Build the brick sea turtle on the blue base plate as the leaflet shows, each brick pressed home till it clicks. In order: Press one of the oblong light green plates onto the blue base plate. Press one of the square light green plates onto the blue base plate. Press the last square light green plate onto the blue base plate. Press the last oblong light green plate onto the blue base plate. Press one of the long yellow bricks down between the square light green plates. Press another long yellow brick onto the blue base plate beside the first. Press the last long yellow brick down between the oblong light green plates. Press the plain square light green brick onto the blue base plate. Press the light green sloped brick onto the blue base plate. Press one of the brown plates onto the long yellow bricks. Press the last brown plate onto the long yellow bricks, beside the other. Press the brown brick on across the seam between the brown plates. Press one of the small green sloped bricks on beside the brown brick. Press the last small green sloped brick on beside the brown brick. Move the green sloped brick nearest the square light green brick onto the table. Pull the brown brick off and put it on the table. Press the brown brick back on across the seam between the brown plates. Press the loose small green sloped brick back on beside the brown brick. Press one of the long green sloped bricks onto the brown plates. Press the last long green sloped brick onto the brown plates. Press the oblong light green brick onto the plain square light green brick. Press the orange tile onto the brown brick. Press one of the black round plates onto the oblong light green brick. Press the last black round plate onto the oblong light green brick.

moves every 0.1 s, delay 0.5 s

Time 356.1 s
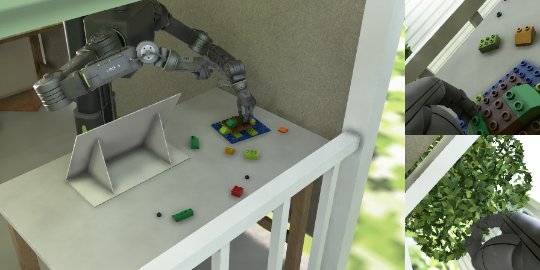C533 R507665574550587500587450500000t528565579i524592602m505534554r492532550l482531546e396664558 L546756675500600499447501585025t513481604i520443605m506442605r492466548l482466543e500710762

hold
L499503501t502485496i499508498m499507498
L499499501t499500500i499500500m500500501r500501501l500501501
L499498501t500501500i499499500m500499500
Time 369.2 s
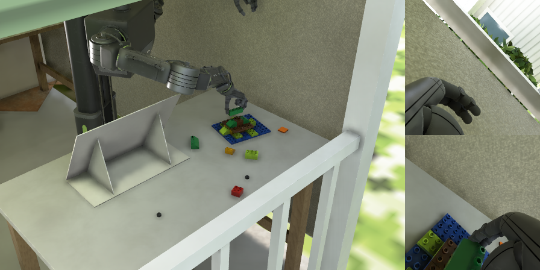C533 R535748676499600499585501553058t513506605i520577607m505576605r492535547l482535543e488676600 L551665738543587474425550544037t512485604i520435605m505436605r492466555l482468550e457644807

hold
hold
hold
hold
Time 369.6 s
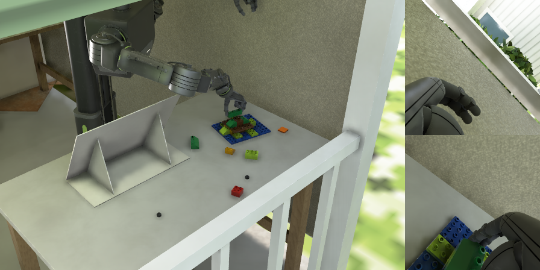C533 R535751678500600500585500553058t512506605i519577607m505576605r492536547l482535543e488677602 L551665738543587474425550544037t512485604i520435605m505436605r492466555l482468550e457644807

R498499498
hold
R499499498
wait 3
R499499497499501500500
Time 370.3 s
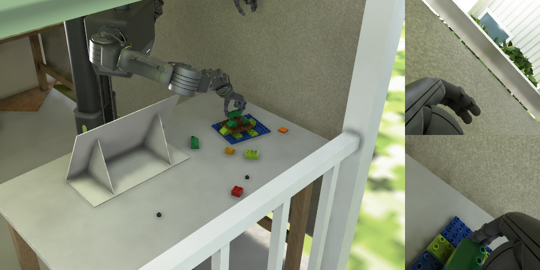C533 R535751678500600500585500553058t512506605i519577607m505576605r492536547l482535543e488677601 L551665738543587474425550544037t512485604i520435605m505436605r492466555l482468550e457644807

R500499495499503499500
R500499496499503499500
R500500498
R499503499
R499506499
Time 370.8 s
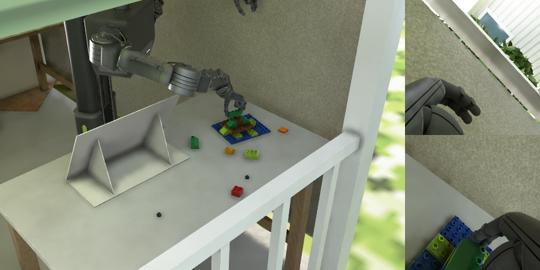C533 R535751677500600500585500552058t512506605i519577607m505576605r492536547l482535543e488677601 L551665738543587474425550544037t512485604i520435605m505436605r492466555l482468550e457644807

R499509499
R499509499
R498507499
R498505499
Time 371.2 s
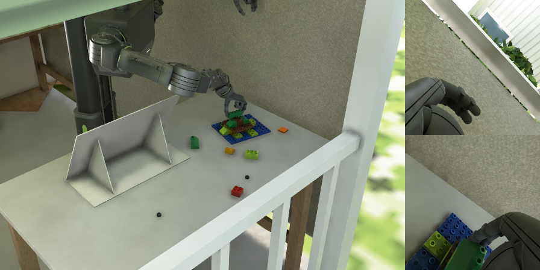C533 R535751677501600499587500550058t512506605i519577607m505576605r492536547l482535543e488677601 L551665738543587474425550544037t512485604i520435605m505436605r492466555l482468550e457644807

R499503499
R500502498
R500501498
R500501498
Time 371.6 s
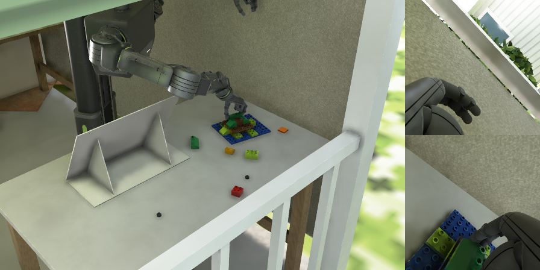C533 R535754676500600499587500550058t512506605i519577607m505576605r492536547l482535543e487679601 L551665738543587474425550544037t512485604i520435605m505436605r492466555l482468550e457644807

R500501499
R500501499
R499501499
R498500499499500500500t502531494
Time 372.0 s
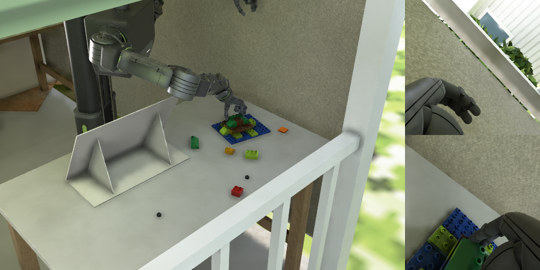C533 R535755676500600499587500550058t513506605i519577607m505576605r492536547l482535543e487680601 L551665738543587474425550544037t512485604i520435605m505436605r492466555l482468550e457644807

R497501499497500499500
R498502501495500497500
R498504501495500497500
R498507501
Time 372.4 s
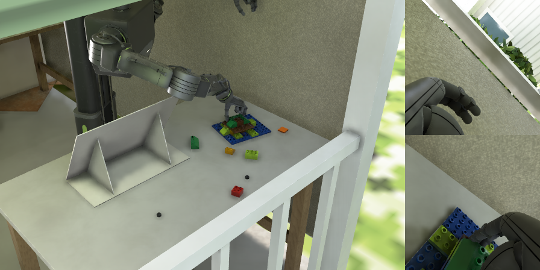C533 R536756676501600499587500550058t512506605i519577607m506576605r492536547l482535543e487680602 L551665738543587474425550544037t512485604i520435605m505436605r492466555l482468550e457644807

R499509500
R499511499
R499512499
R498514499t503533494i500490500m500482497
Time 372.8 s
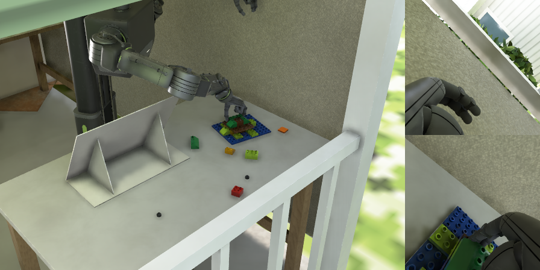C533 R536756676503600495587500550058t513506605i519577607m506576605r492536547l482535543e487680602 L551665738543587474425550544037t512485604i520435605m505436605r492466555l482468550e457644807

hold
hold
hold
R499506499499500501500t502525497i500492501m500486499e502499503
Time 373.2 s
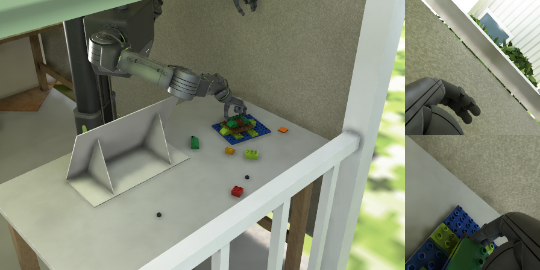C533 R536756676504600493587500550058t512505605i519577607m505575605r492536547l482535543e488681604 L550665738543587474425550544037t512485604i520435605m505436605r492466555l482468550e457644807

R499499499500500500500t501508500i500497501m500495500
R499498499t500499500i500501500m500500501
R499498499t500499500i500502500m500501500
Rt500499500i500503500m500502500
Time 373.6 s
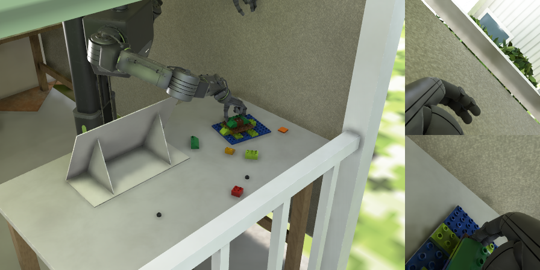C533 R536757676505600494587498550058t512506605i519578607m505576604r492536547l482535543e487682603 L550665738543587474425550544037t512485604i520435605m505436605r492466555l482468550e457644807

R498498499t500499500i500503500m500502500
R498497499t500498500m500503500
R499495500i500499500
R499486500501500501500t500497500i500499500m500501500r500499501l500500501
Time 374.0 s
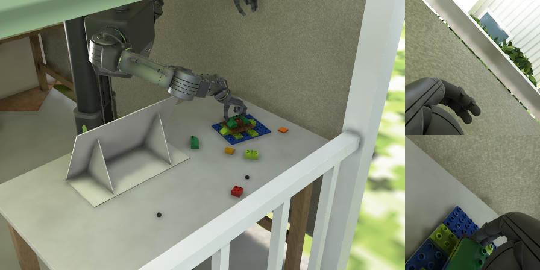C533 R536756676505600494587498550062t512503604i519578607m505577605r492536547l482535543e487681603 L551666738543587474425550544037t512485604i520435605m505436605r492466555l482468550e457645807

R497478499t500496500i500501499r500497503l500499503
R488480496503500502500t501497500i501501499r500499505
R479489493503501503500r500499504l501498503
R481498493504501503500i501499499l501499503
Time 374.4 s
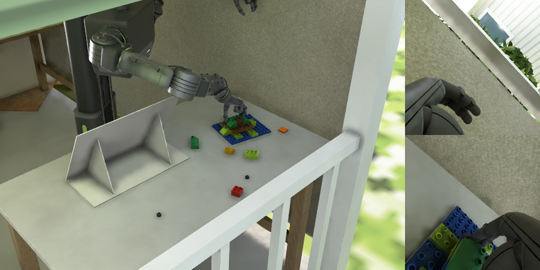C533 R535756676505600494587498550066t512502604i519581607m505580605r492536547l482535543e488681603 L551665738543587474425550544037t512485604i520435605m505436605r492466555l482468550e457644807

R489502496504501503500r500501503
R496506499r500501503
R499508499l500500502
R499508499
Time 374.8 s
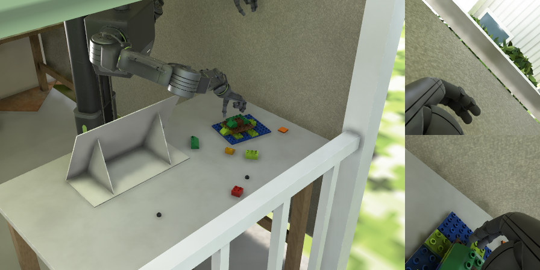C533 R532749675503600497587499550070t512498604i520581606m505580605r492534551l482534546e487677599 L551665738543587474425550544037t512485604i520435605m505436605r492466555l482468550e457644807

R499506499t500501500r500499501e501502503
R499505499e502500504
R499506499e501502503
R499507499
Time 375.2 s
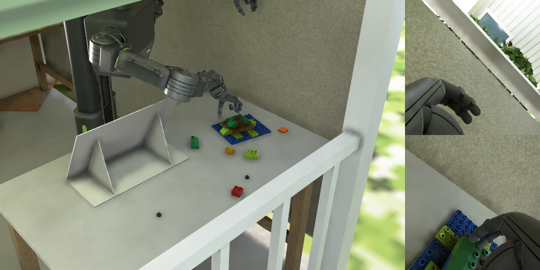C533 R530751674501600500587500549069t513498604i520580605m505580605r492534554l482533548e485679596 L551665738543587474425550544037t512485604i520435605m505436605r492466555l482468550e457644807

R499509499
R499510499m501502502
R499510499
R499511499
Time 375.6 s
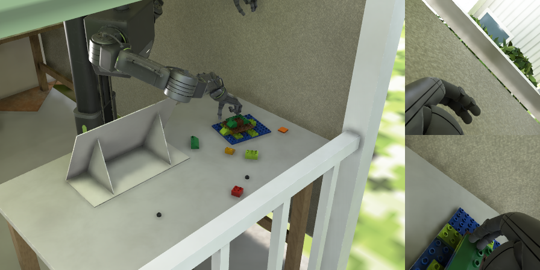C533 R530753674501600500587499549068t513499604i520580605m505579604r492534555l482533550e485679597 L551665738543587474425550544037t512485604i520435605m505436605r492466555l482468550e457644807

R499512499499500503500m501502503
hold
R498512498m501503504
hold
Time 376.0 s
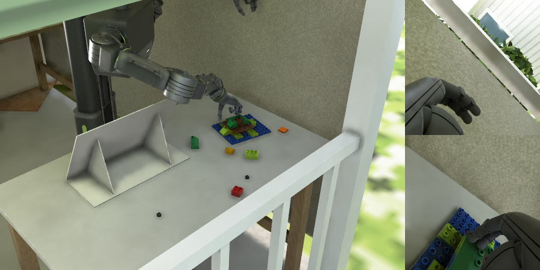C533 R530753675502600501587498549068t513499604i520580605m505579603r492534555l482533550e485681597 L551665738543587474425550544037t512485604i520435605m505436605r492466555l482468550e457644807

Rm501504504
hold
R499511499
R499504499499500502500m500504504
R499496499500500500500m500505504
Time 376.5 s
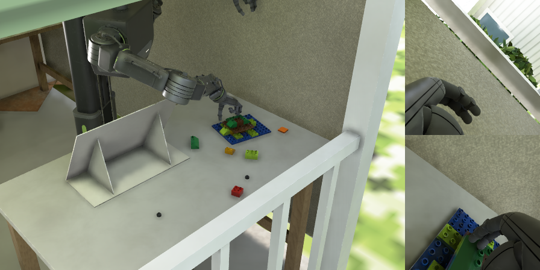C533 R530754675504600501587496549068t513499604i520580605m505579604r492534555l482533550e485682597 L550665738543587474425550544037t512485604i520435605m505436605r492466555l482468550e457644807

R499491499
R497487498499500502500
R485488492499500504500m500502500
R473492486499500504500m500498498e494488485
R475498486499500503500m500497497e494492487
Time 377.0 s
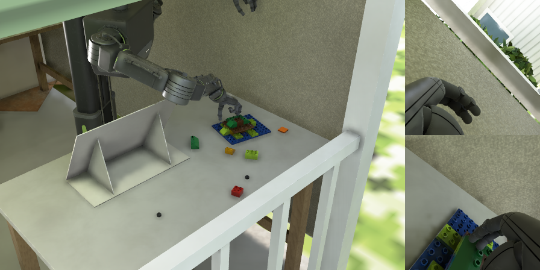C533 R530753675505600501587495549068t513499604i520580605m505579606r492534555l482533550e484682597 L550665738543587474425550544037t512485604i520435605m505436605r492466555l482468550e457644807

R486502492e497497494
R496506497m500499499e499502499
R499508500e500505502
R499508500500500501500e500505502
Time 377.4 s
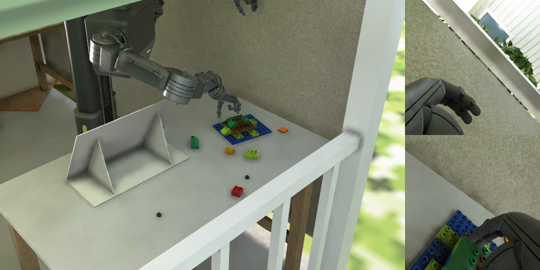C533 R528750673503600501587497549070t513499604i520580605m506584608r492534555l482533550e484679595 L551665738543587474425550544037t512485604i520435605m505436605r492466555l482468550e457644807

R499506500
R499505499
R499505499
R499506499
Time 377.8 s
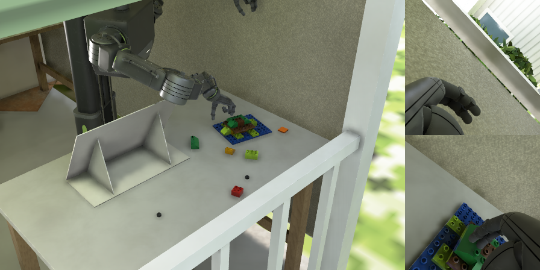C533 R523751670501600500587499549069t513499604i520580605m505581605r492534555l482533550e482679591 L551665738543587474425550544037t512485604i520435605m505436605r492466555l482468550e457644807

R499508499m500499500
R498509499
R498510499
R498511498m500500502
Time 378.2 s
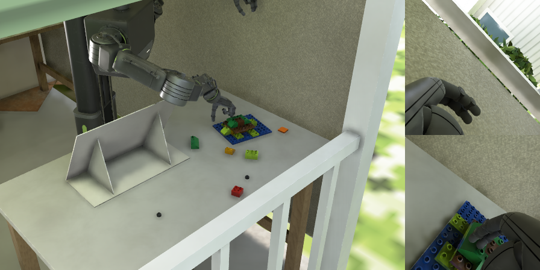C533 R523753671500600500587500549069t513499604i520580605m506581605r492534555l482533550e482680592 L551665738543587474425550544037t512485604i520435605m505436605r492466555l482468550e457644807

R498512498m500500503
Rm500500504
hold
Rm500500505
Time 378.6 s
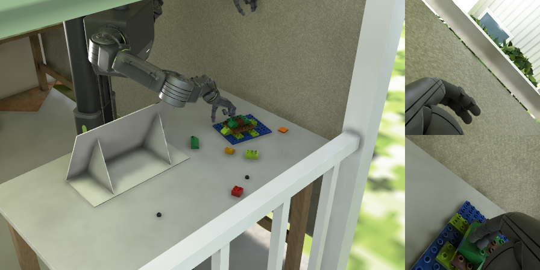C533 R523754671502600501587498549068t513499604i520580605m505580603r492534555l482533550e482681592 L551665738543587474425550544037t512485604i520435605m505436605r492466555l482468550e457644807

hold
hold
R499505498499500502500 L501515499t500503500i500497500m500497500
R499498499500500501500m500501504 L501529499t500509500i500492500m500491500
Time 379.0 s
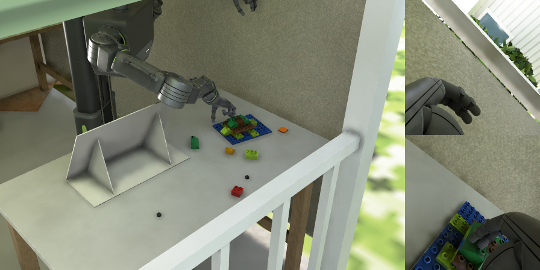C533 R523754671504600501587496549068t513499604i520580605m505580603r492534555l482533550e481682592 L550665738543587474425550544037t512485604i520435605m505436605r492466555l482468550e457644807

R499495499500500501500m500501504 L501537498t500514500i500487500m500486500
R499492499 L500533499t500517500i500484500m500483500
R498478498499500501500 L498521499t500513500
R497462494m500500499e501471491 Li499493500
R495448481m500500497e494459480
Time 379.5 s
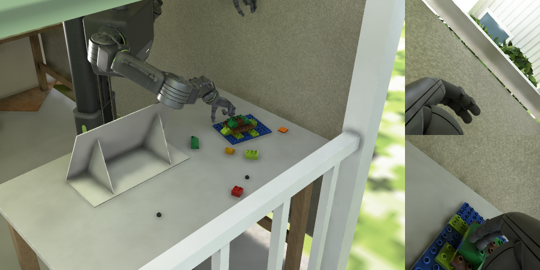C533 R523753671505600502587495549068t513499604i520580605m505579606r492534555l482533550e481682591 L550670738543587475425550544043t512488604i520432605m505433605r492466555l482468550e457644807

R493442466m500500497e482452467
R491442452e469451460
R489445445
R488448441
